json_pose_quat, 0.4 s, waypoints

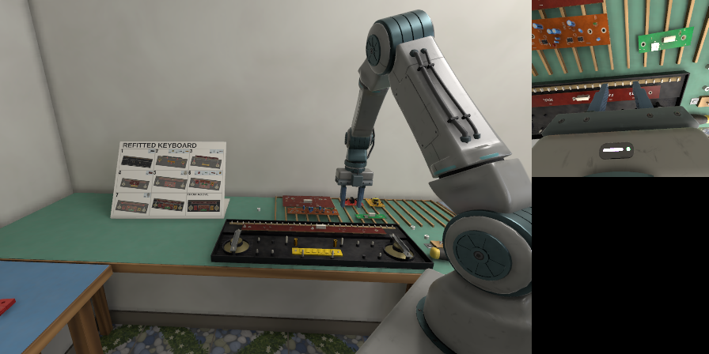R 461 -294 91, 0 0 -100, -70 -72 0, 44. Base. Camera 45 465 445, 71 -63 -30, -66 -75 1
{"arm": {"position": [0.461, -0.294, 0.091], "rotation": [0.002, 0.927, -0.375, 0.002], "gripper": 0.044}, "base": [0.000, 0.000, 0.000]}

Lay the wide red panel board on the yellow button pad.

{"arm": {"position": [0.629, -0.323, 0.089], "rotation": [0.002, 0.927, -0.375, 0.005]}}
